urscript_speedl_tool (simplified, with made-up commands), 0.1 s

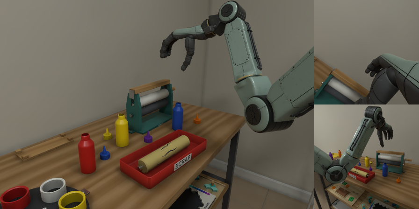R 67 106 873, -32 92 24, -74 -40 54, 84, tips 19 4 148, 28 107 150, 5 107 149, -16 108 146. Base. Camera 403, 1 32 95, 100 -2 0

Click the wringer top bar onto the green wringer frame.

halt
